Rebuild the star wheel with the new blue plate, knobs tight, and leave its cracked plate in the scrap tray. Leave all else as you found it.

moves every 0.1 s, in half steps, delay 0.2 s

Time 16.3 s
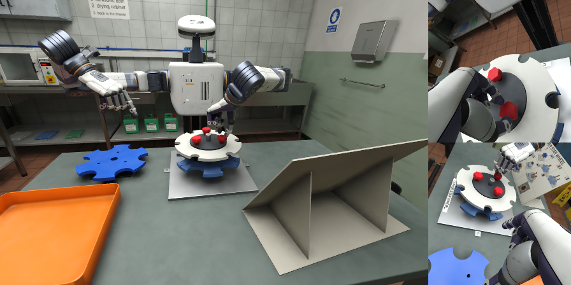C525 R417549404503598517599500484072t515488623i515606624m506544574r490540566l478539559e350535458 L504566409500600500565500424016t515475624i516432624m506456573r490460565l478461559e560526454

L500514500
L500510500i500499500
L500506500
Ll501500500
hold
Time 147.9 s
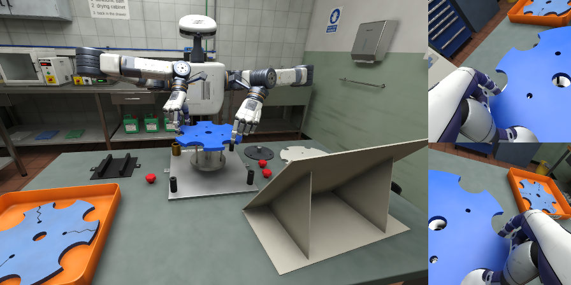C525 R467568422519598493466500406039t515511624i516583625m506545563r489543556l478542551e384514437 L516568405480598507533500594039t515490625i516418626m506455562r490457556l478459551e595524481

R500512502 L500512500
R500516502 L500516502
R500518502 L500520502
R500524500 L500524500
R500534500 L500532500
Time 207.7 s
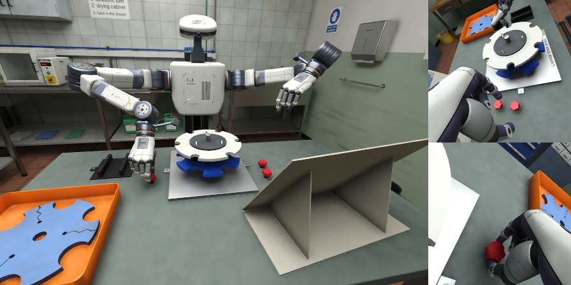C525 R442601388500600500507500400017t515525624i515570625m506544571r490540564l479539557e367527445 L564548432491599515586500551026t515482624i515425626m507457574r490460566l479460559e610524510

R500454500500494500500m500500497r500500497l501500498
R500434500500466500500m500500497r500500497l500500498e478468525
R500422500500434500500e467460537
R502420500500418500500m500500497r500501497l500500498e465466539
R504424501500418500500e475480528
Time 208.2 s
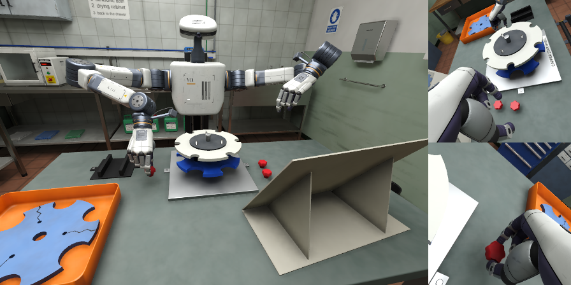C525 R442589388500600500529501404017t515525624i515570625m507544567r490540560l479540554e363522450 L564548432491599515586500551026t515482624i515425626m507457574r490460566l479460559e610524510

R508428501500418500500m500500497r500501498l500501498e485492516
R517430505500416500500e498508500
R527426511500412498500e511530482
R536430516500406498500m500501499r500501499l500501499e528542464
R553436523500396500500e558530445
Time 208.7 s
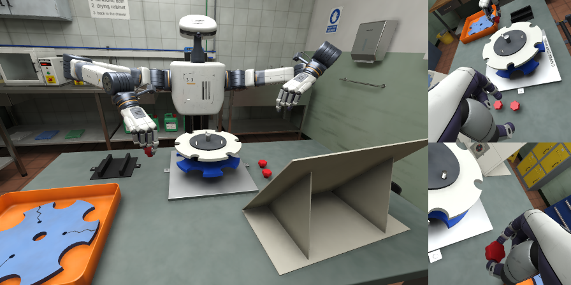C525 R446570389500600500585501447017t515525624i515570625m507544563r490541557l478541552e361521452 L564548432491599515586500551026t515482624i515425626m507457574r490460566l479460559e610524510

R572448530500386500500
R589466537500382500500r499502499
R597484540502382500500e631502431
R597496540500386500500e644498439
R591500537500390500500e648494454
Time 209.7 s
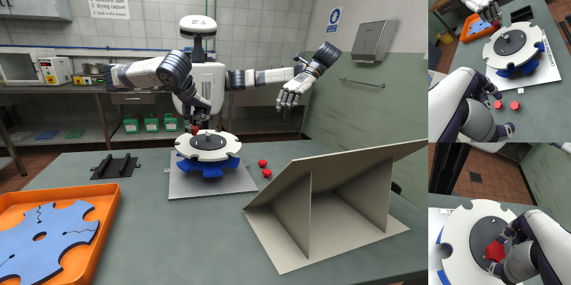C525 R481562405500600501539499592017t515525624i515570625m507545562r490543556l478542551e413526429 L565548432491599515586500551026t515482624i515425626m507457574r490460566l479460559e610524510

hold
hold
hold
R500500500500500502500
R498500498
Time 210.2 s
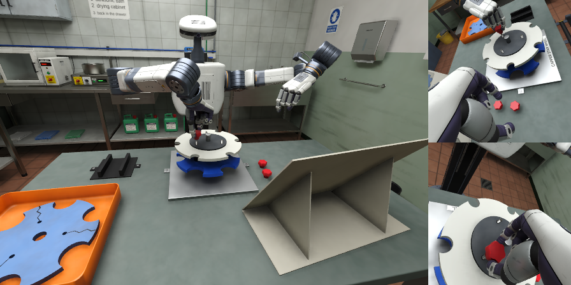C525 R481564405500600501534500594017t515525624i515570625m507545562r490543556l478542551e414527428 L564548432491599515586500551026t515482624i515425626m507457574r490460566l479460559e610524510

R500504498497500504500
R500510498
R500516500
R500518500
R500518500500506500500
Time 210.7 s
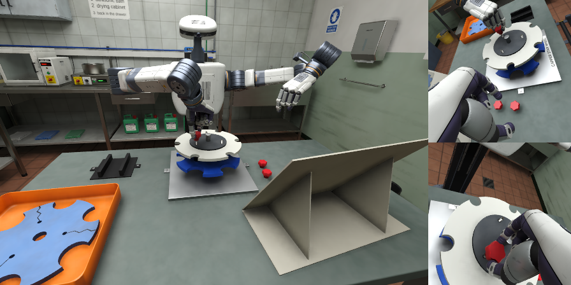C525 R481566404498600499534501594017t515525624i515570625m507545562r490543556l478542551e415528428 L564548432491599515586500551026t515482624i515425626m507457574r490460566l479460559e610524510

R500510498500548500500e451502504
R498504498500594500500e405498511
R496500499500620498500
R496500499500624498500e381482531
R498498500500620498500
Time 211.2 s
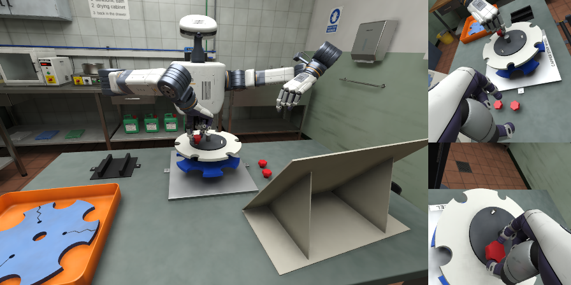C525 R481569404497600500576502565017t515526624i515570625m507545562r490543556l478542551e400529430 L564548432491599515586500551026t515482624i515425626m507457574r490460566l479460559e610523510

R498498500500614500500
R500498500498602498500e443436537
R500500500498594498500
R500498502498586498500e487422530
R500498500500562498500
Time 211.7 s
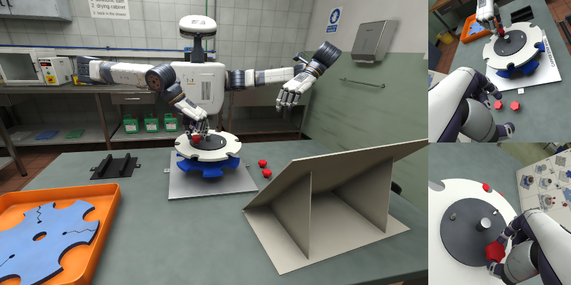C525 R481569405499600502597501477017t515526624i515570625m507545562r490543556l478542551e382516439 L564548432491599515586500551026t515482624i515425626m507457574r490460566l479460559e610524510

hold
hold
hold
hold
R493498505498502502500t501511497i501489498
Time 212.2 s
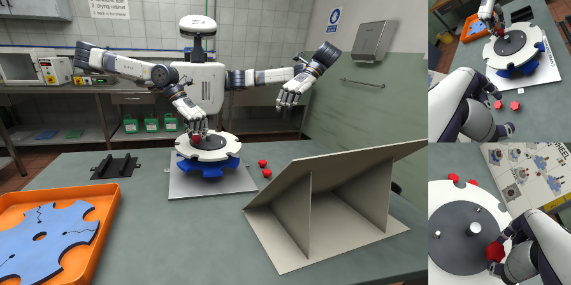C525 R481569405500600502587501451017t514526624i515570625m507545562r490543556l478542551e382509441 L564548432491599515586500551026t515482624i515425626m507457574r490460566l479460559e610524510

R485496508496500501500t500503500i500498500
R470496497498494500500t500498500i500501500
R456498485500488500500t500494500i500501499
R449502487500484500500t500492500i501499499
R455502503500484500500t500495500e467514515
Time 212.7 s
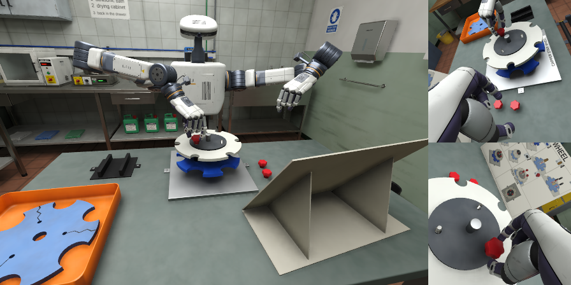C525 R477568404500600500589500455022t514525624i514579626m507545562r490543556l478542551e378511443 L565548432491599515586500551026t515482624i515425626m507457574r490460566l479460559e610524510

R471502526500484502500i501495500
R491500541500482502500i501495500
R513502547502482500500t500498500m500500501
R531502544502480500500
R541502523502480500500t500499500i501506501
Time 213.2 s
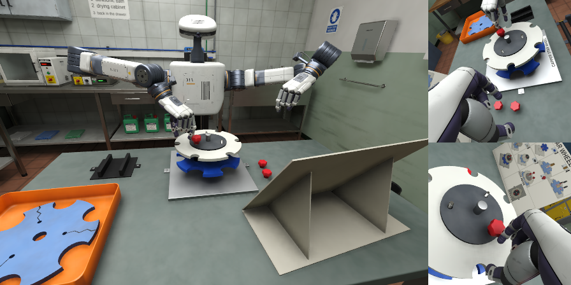C525 R470568408500600500594500467022t514520624i515569624m507545563r490543556l478542551e371513446 L564548432491599515586500551026t515482624i515425626m507457574r490460566l479460559e610524510

R541504497502482500500i500509501
R530504468502482500500i500509501
R514502452500484500500i499510501
R493502442498484500500e519518485
R478504448500484500500i498501500
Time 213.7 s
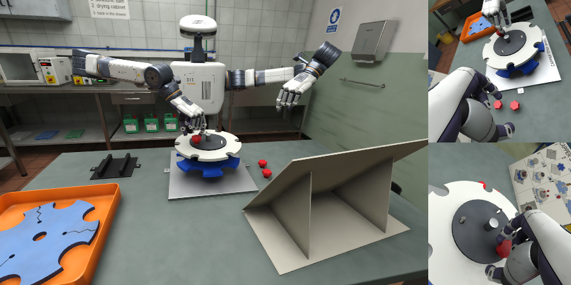C525 R478568408500600500598500483028t514519624i517579626m507545563r490543556l478542551e379517440 L565548432491599514586500551026t515482624i515425626m507457574r490460566l479460559e610524510

R465504466500484500500i498496499
R463502490500484500500i498494499
R467500515500484500500i499494499
R478498533500484500500i500494500
R496500548502482502500t500499500i501494500r500499501l500500501
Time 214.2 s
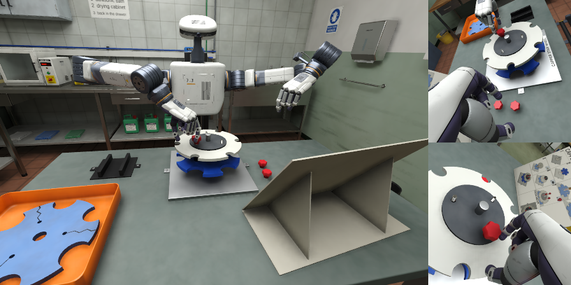C525 R471569401500600500600500496029t514519624i513580625m507545563r490543556l478542551e377521440 L564548432491599515586500551026t515482624i515425626m507457574r490460566l479460559e610524510

R515500555502480502500i501498500
R532502538500480502500i500504501r500500501
R541504511500482500500i500507501e534498481
R540504480500482500500i500508501
R531502459500484500500i499510501
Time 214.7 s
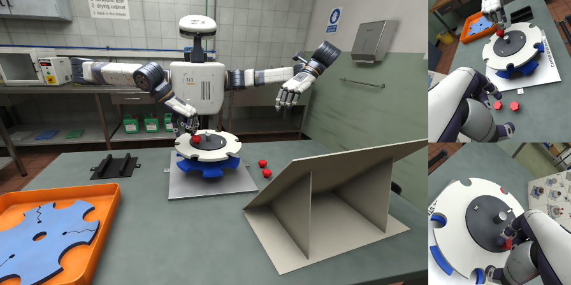C525 R474568409500600500599500511024t514518624i516568624m507545563r490543557l478542552e378522440 L564548432491599514586500551026t515482624i515425626m507457574r490460566l479460559e610524510

R518502442500484500500i497511501
R501504435500486500500i497504500
R480506452500486500500i497497500
R467502478500484500500i499495500
R464498506498484500500i500495500m500499501r500500501l501499501e485502506
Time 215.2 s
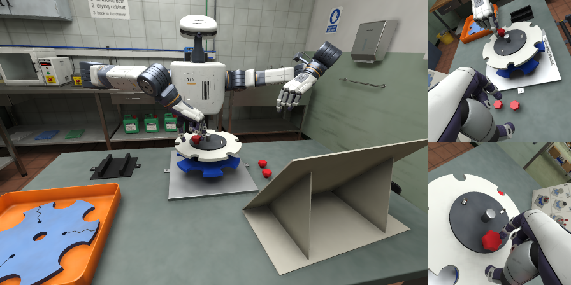C525 R477569398500600501597500525030t514518624i514581625m507545563r490543557l478542552e387525434 L565549431491598515586500551026t515482624i515425626m507457574r490460566l479460559e610524510

R469498525500484500500i502493500e476500510
R481500543502482500500i502492500m500500501e478496511
R497502556502480502500e491498505
R517500543500480502500
R535502524500482500500i500506501
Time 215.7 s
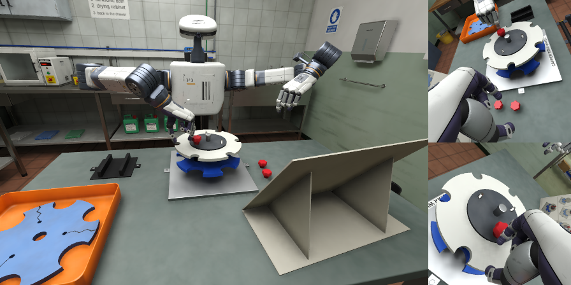C525 R470569403500600500592500538024t514518624i515568624m507544565r490543558l478541553e383525436 L564548432491599515586500551026t515482624i515425626m507457574r490460566l479460559e610524510

R543504495500482500500i500506500
R544504477500484500500i499510501
R533502473i498511501
Ri496506500
hold
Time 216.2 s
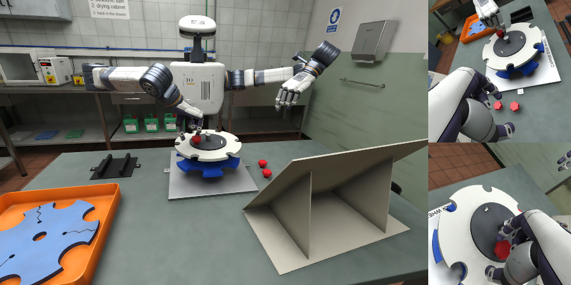C525 R478568405500600500586500551030t514518624i517580626m506544565r490543558l478541553e392526433 L564548433491599514586500551026t515482624i515425626m507457574r490460566l479460559e610524510

Ri498497500
R498498502i499495500
R502500490i500494500
R503502468i501492499
R495502459i501491499
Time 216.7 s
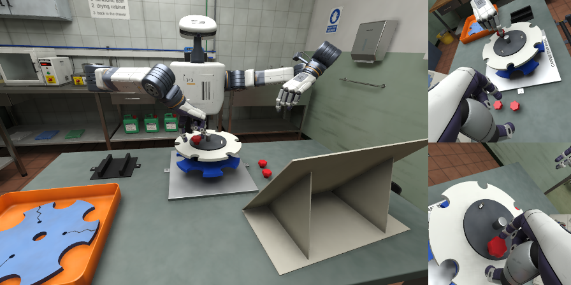C525 R479569403500600500586500551030t514518624i513581625m506544565r490543558l478541553e393526432 L564548432491599515586500551026t515482624i515425626m507457574r490460566l479460559e610524510

R480500462i501490499
R464500482i502490499e485498504 L498500500
R456500507e466492511
R461500530i502493500
R476500549i501498500
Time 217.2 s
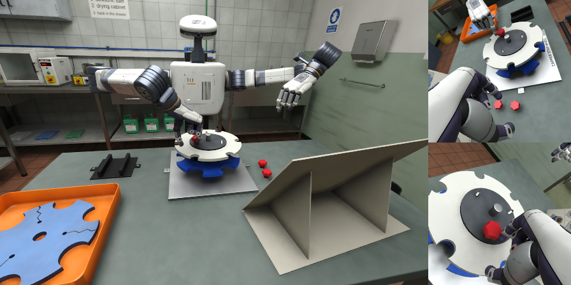C525 R474569396500600500587500550025t514518624i514571624m506544565r490543558l478541553e392526432 L565549432491599515586500551026t515482624i515425626m507457574r490460566l479460559e610524510

R496500550i501503501
R518500539i500506501
R534500518i500507501
R543502495i499508501
R541502472i498510501
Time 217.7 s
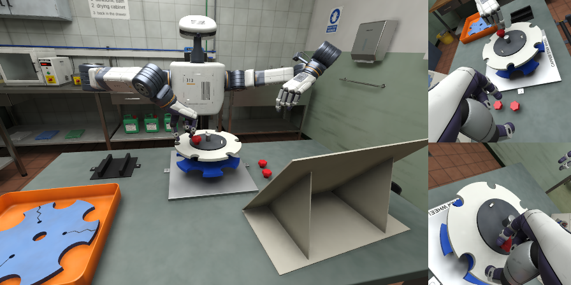C525 R473569406500600500586500551023t514518624i517567624m507544565r490543558l478541553e387526434 L564548432491599515586500551026t515482624i515425626m507457574r490460566l479460559e610524510

R533500451i497512502
R514504439i496504500e534496489
R488504449i497496500
R467500476i498495500
R457498503i500495499
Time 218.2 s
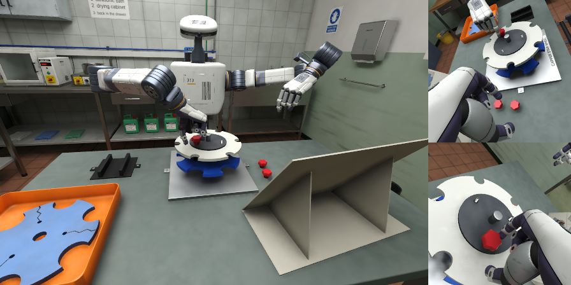C525 R479570397499600501586500551030t514518624i514580625m506544565r490543558l478541553e396526431 L565549431491598515586500551026t515482624i515425626m507457574r490460566l479460559e610524510

R462500524i501494499
R470502548i502492499
R488500559
R512500551i500505501
R532502526i500507501e513490496
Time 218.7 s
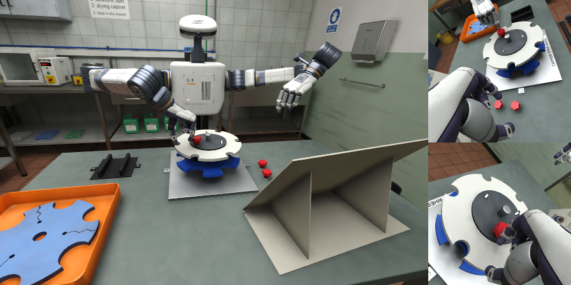C525 R470569402500600500587500550024t514518624i515568624m507544565r490543558l478541553e386527434 L564548432491599515586500551026t515482624i515425626m507457574r490460566l479460559e610524510

R545502499i500507501
R546502489i499509502
R547502487i498510502
R534504489500476500500i496505500
R517504497500428500500i498500499m500500501r500499501e583508477
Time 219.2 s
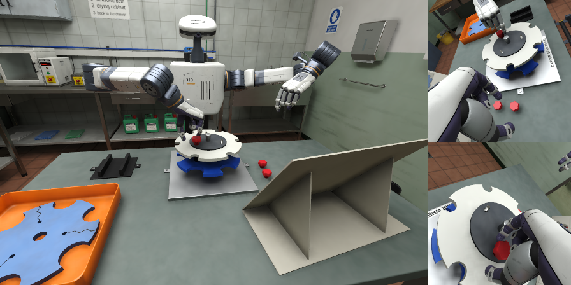C525 R479569405500600500586500551028t514518624i516578626m507544565r490543558l478541553e392526432 L564548432491599514586500551026t515482624i515425626m507457574r490460566l479460559e610524510

R504500501498392500500t501500500i500497499m500499505r500500502l500499503e611508476
R502498502498378500500i501497500m500499507r500500502l500499504
R502500502500400500500m500500506r500500502
R502500500502446502500m500500504r500497504l500500503e557496499
Rm500500503r500498505l501500502
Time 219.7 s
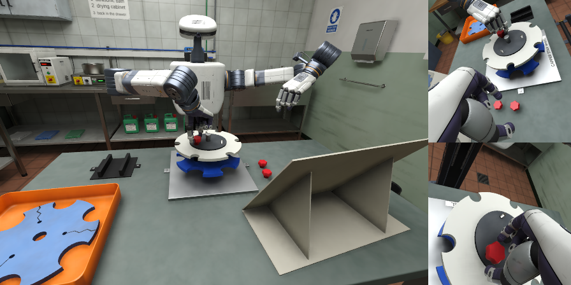C525 R482570405501600500524500597027t515518624i515576625m506543571r490542560l478540556e416529428 L565548432491599515586500551026t515482624i515425626m507457574r490460566l479460559e610524510

Rl501500502
hold
R500500500500508500500t500505500i500495500r500500501
R500502500500542500500
R498502500500572500500i500495500e426498504
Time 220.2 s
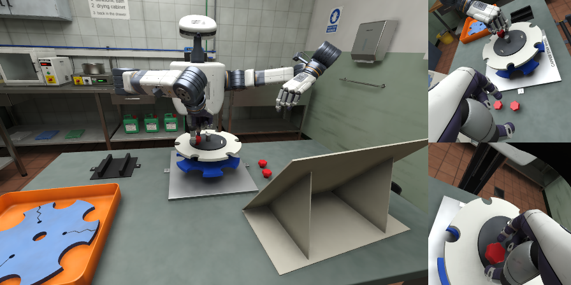C525 R481569405500600500518500598025t515519624i515574625m506543574r490540565l479539559e418528428 L564548432491599515586500551026t515482624i515425626m507457574r490460566l479460559e610524510

R496500499500562500500t500503500i500495500
R498498502500536498500t500503500i500498500
R502500500500552498500t500504500i500500499
R502500498500590500500t500499500i500498500e410492519
R498500500500616500500t500505499i500492499m500500499r500500499
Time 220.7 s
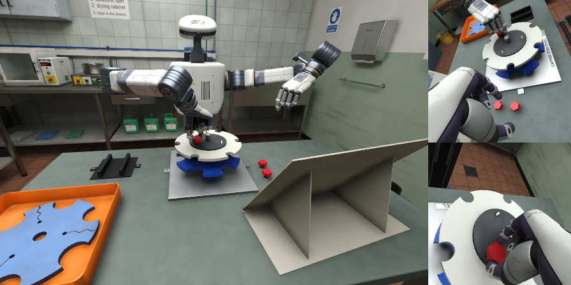C525 R481570405500600500561500579019t515523624i515571625m507543574r490540566l479539559e404528429 L565548432491599515586500551026t515482624i515425626m507457574r490460566l479460559e610524510

R496498501500622498500t501512497i501486497m500500497r500500497l500500498e398464538
R498498502500612498500t502517496i502481495
R500498500498602498500m500500497r500500497l501500497e447434538
R502498498498594498500t503514497i503482495m500500497r500500497e474416536
R500498500498588498500t502512497i502485496m500500497l501501498
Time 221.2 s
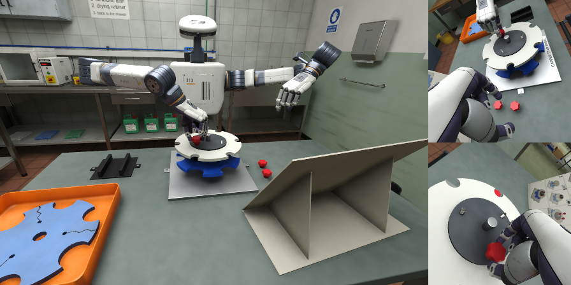C525 R481570405499600500600501494016t514525624i515569625m507543571r490540563l479540557e383518438 L564548432491599515586500551026t515482624i515425626m507457574r490460566l479460559e610524510

R500498500500582500500t501507499i501491498m500500497r500500497l500501498
R500498500502580500500i501492498m500500497l500500498e530418525
R500500500500582500500t501508498i501490497m500500497r500501497l500500498e536442514
R500500502500582500500t502506499i501493499m500500497l500501498e530488493
R500500500500590500500t502507499i501491498m500501498e538508480
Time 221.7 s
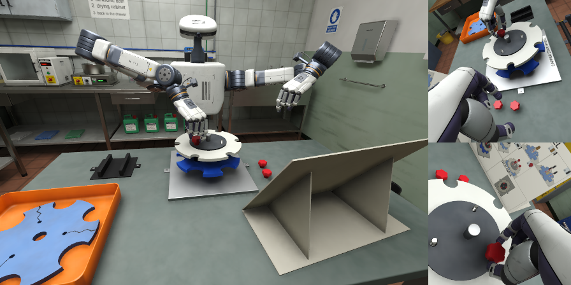C525 R481570405499600500571501429017t514525624i515569625m507544566r490540559l479540553e387498444 L565548432491599515586500551026t515482624i515425626m507457574r490460566l479460559e610524510

R500500498500604498500t502506499m500501498r500501499l500501499
R500500500500596500500t501505499i500492498
R502498500500558500500r500502499
Rt501506499
R498498502500502500500
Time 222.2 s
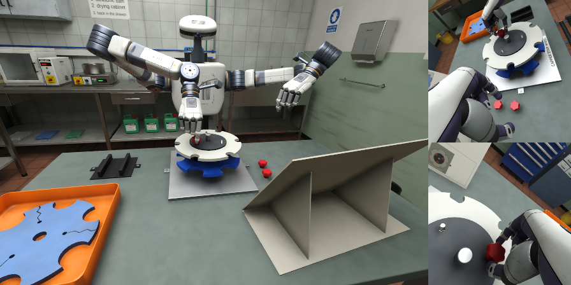C525 R481570405500600500506500400018t514524624i515569625m507545563r490542557l478542552e400497440 L565549432491599515586500551026t515482624i515425626m507457574r490460566l479460559e610524510

hold
R500500502500502500500
R502500500500520500500t501508498i502491498
R500500500500544500500t500506499i501492499e545484499
R500500500500556500500t501506499
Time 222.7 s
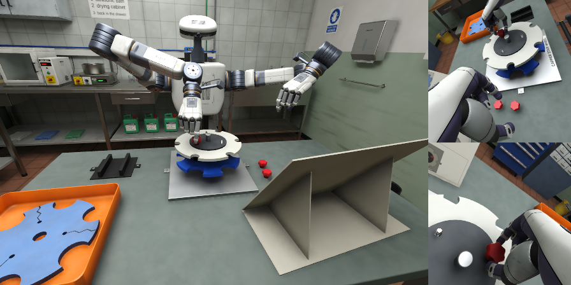C525 R481570405500600500500500400018t515524624i515569625m507545563r490543556l478542552e402497440 L564548432491599515586500551026t515482624i515425626m507457574r490460566l479460559e610524510

R502500500500558502500
R500500502500540502500i501493498
Rt502508499i501492498
Rt502509498i501490497
Rt502507498i501492498
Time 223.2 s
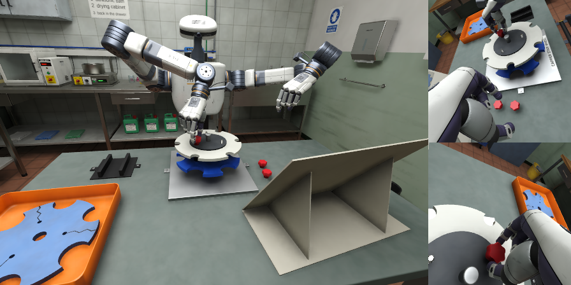C525 R481570405500600499464499407018t514524624i515569625m507545563r490543556l478542552e412494440 L565549432491599515586500551026t515482624i515425626m507457574r490460566l479460559e610524510

Rt502509498i502490498l500500499
Rt501505499i501494499
R500498500t500501500i500499500l500500501
R500498500500480498500t499498500i499502500l500500501
R500500500502438498500t500496500i500504500e439506504
R498500500502400500500t500495500i500505500m500499502r500499502l500500501
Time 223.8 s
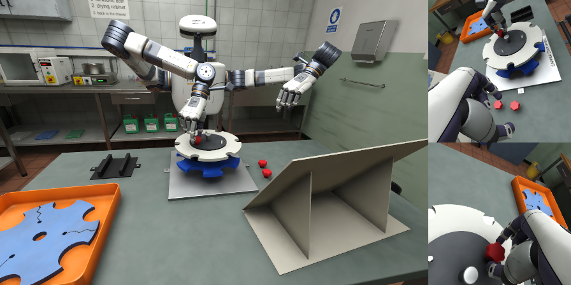C525 R481570405500600500468500405019t514523624i515570626m507545563r490543556l478542552e411495440 L565548432491599515586500551026t515482624i515425626m507457574r490460566l479460559e610524510

R498500500500384500500i500504500m500499506r500498503l501498503e391532508
R498500500498388498500i500502500r500497504l501499503
R500498500498398498500m500500506r500499506l501499505
R500498500498406498500m500500505l501499504e440542504
R500500498498410500500t501500500m499500504
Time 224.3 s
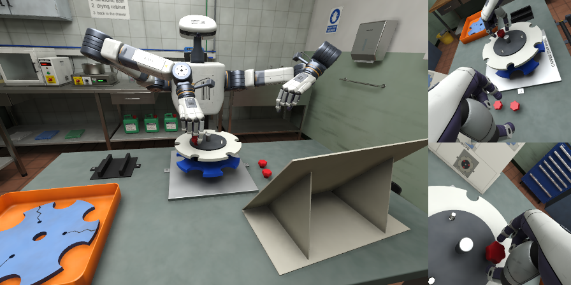C525 R481570405500600501554501416026t514519624i515575626m507543570r490540561l478540556e388503441 L564548432491599515586500551026t515482624i515425626m507457574r490460566l479460559e610524510

R500500498498416498500r500500502l500500502e469564489
R500500498500416498500m500500501r500500502l500500501e477596478
R498500498500410500500m500500501l500500501e499620467
R498502498500406500500e520618467
R498502500500398500500
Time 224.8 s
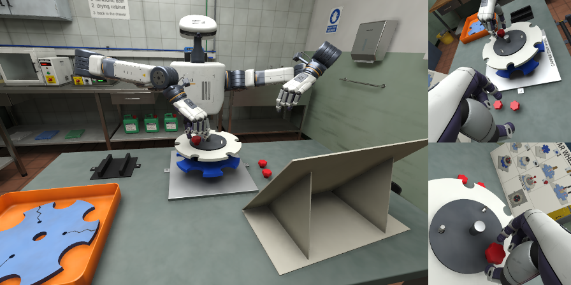C525 R481570405500600500597500476026t515519624i515575626m506543574r490540566l479539559e381522438 L564548432491599515586500551026t515482624i515425626m507457574r490460566l479460559e610524510

R500502500500390500500
R502500500498384500500
R502500500500384500500e602510472
R502500500500410500500
R502498500500454500500e544488493
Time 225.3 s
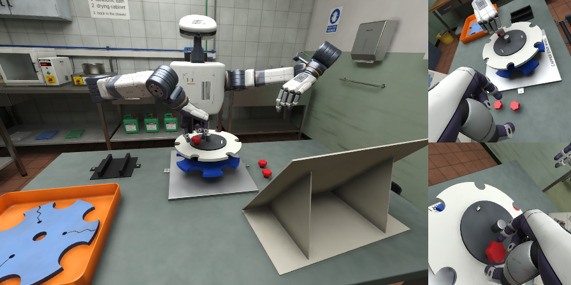C525 R481570405500600500576500565026t515519624i515576626m506543574r490540566l479539559e399535430 L564548432491599515586500551026t515482624i515425626m507457574r490460566l479460559e610523510

hold
hold
hold
hold
hold
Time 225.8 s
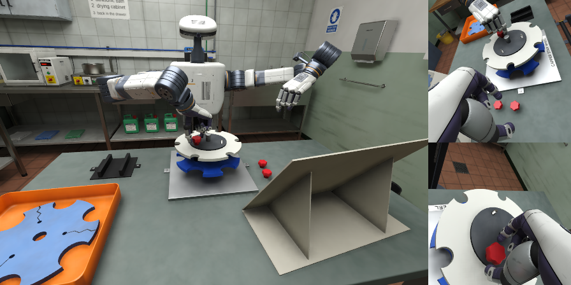C525 R481570405500600501561499579026t515519624i515576626m506543574r490540566l479539559e404534429 L564548432491599515586500551026t515482624i515425626m507457574r490460566l479460559e610524510

R502500498
R502502498
hold
hold
hold
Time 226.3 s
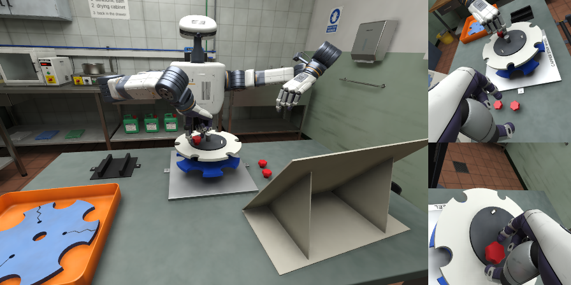C525 R481570405500600501561500579026t515519624i515576626m506543574r490540566l479539560e405534429 L564548432491599515586500551026t515482624i515425626m507457574r490460566l479460559e610524510

Rt500504500i500495500
hold
Rt500504500i500495500
Rt500503500i500494500
Rt500503500
Rt500501500i500497499
Rt500507499i501492498m500500499r500500499l500500499
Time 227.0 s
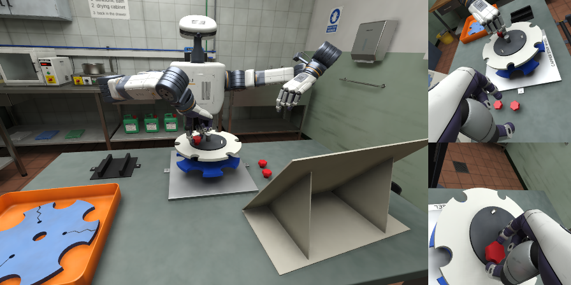C525 R482570405500600501561500579019t515523624i515570626m506543574r490540566l479539559e405534429 L564548432491599515586500551026t515482624i515425626m507457574r490460566l479460559e610524510

Rt501514497i502486496m500500497r500500497l500500497
R500500500500510500500t501517496i502483495l501500497
R500500500500550500500m500500497r500500497
R498498500500590500500t501517496i502483495m500500497r500500497l501501498e416494518
R496498499500614500500t502517496m500500497l500500498
R498498500498616500500m500500497r499500497l500500498
R500498500498608498500t504516496m500500497l500500498e425452534
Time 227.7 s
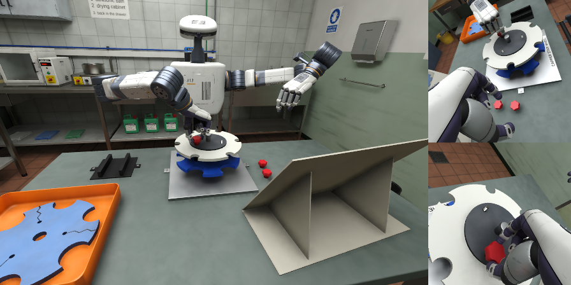C525 R481570405499600500588500548017t513524624i516568625m506543569r491540561l479540555e391533432 L564548432491599515586500551026t515482624i515425626m507457574r490460566l479460559e610524510

R500498500500598498500m500500497r500501497l500501498
R500498500500572498500e472446522
R500498500500536498500t506517496m500501498r500501498l500501498
hold
Rt508517496i501484496m500501498r499501499l500501499
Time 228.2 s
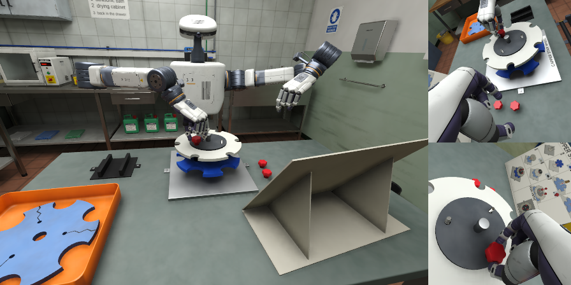C525 R481570405500600500596500471016t511525624i516568625m506543565r490541558l479541553e380522438 L564548432491599515586500551026t515482624i515425626m507457574r490460566l479460559e610524510

hold
hold
Rt509517496r500501499
R498498500
hold
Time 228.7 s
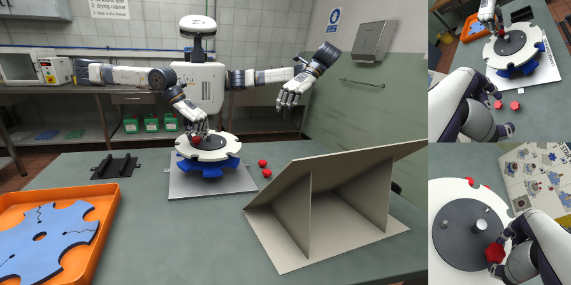C525 R481570405500600500595500470017t512524624i515568625m506545563r490542556l478542551e380522438 L564548432491599515586500551026t515482624i515425626m507457574r490460566l479460559e610524510

hold
R498498500500506500500
R498498500500534500500
R498498502500564502500
R498498502500580500500
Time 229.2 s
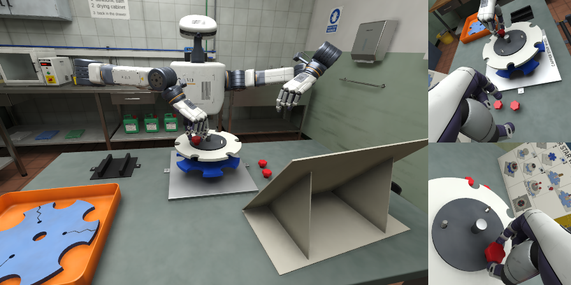C525 R481570405500600500594500467017t514525624i515568625m506545563r490543556l478542551e380521438 L565548432491599515586500551026t515482624i515425626m507457574r490460566l479460559e610524510

R498498502500584500500
R498500500500586500500
R498500500500580500500e550462492
R498500500500554500500
R503498505500524500500
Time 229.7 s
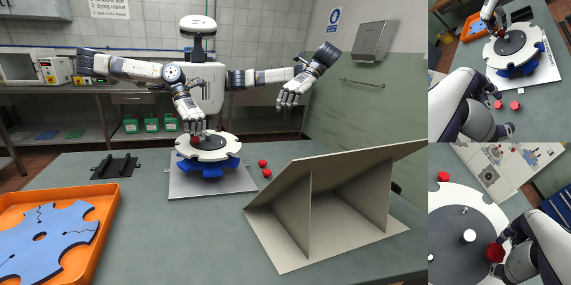C525 R481570404500600500553500415017t512525624i515568625m506545563r490543556l478542551e386512438 L565548432491599515586500551026t515482624i515425626m507457574r490460566l479460559e610524510

hold
Rt510516496
hold
Rt506508498i501492498 L498506498500498500500
Rt499500500i500499500 L494520487498492500500
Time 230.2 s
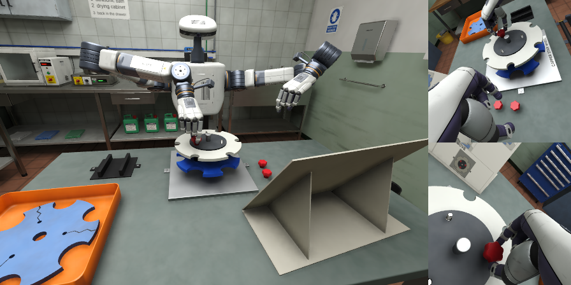C525 R480570404500600500537499407016t512525624i515568625m506545563r490543556l478542551e389510438 L564548432491599515586500551026t515482624i515425626m507457574r490460566l479460559e610524510

R504496503t500498500i500502500 L488532478496488497500
R504496503t501496500i500504500 L484540473496484497500
R502486502t502494500i500506500m500499503r500499502l500499501 L481544468496482497500
R500470502t503494500m500500506r500497503l500500503 L480552464494478497500e499502494
R496446499500492500500t502497500m500500506r500498506l500499504 L478554462495476495500
